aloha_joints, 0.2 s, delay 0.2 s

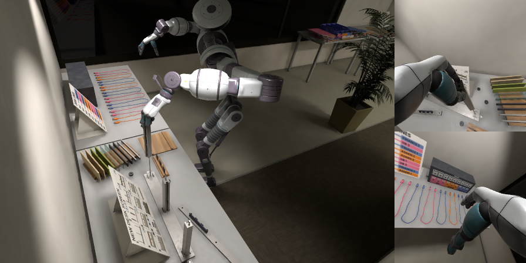R joints 21 86 9 132 -113 70 -136, 562 -407 351, 0 0 -100, 100 0 0, 119, tips 21 -14 152, 30 130 154, 6 130 155. L joints 87 118 -62 127 67 -65 86, 453 663 413, 23 -12 -97, -48 -88 -1, 9, tips 21 -38 153, 23 -79 155, 9 -56 78. Torso joints 481. Base. Camera 309 1618 1150, -9 -77 -63, -100 5 8
[1.523, 2.063, -1.085, 2.213, 1.177, -1.134, 1.505, 0.08, 0.021, -0.038, 0.153, 0.023, -0.079, 0.155, 0.009, -0.056, 0.078, 0.367, 1.505, 0.162, 2.296, -1.971, 1.230, -2.374, 1.00, 0.021, -0.014, 0.152, 0.030, 0.130, 0.154, 0.006, 0.130, 0.155, 0.481, 0.000, 0.000, 0.000]

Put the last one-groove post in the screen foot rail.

[1.472, 1.986, -1.111, 2.259, 1.016, -1.334, 1.894, 0.00, 0.023, -0.056, 0.148, 0.026, -0.060, 0.149, 0.009, -0.056, 0.079, 0.368, 1.503, 0.163, 2.296, -1.970, 1.231, -2.376, 1.00, 0.021, -0.013, 0.152, 0.030, 0.130, 0.154, 0.006, 0.130, 0.155, 0.481, 0.000, 0.000, 0.000]
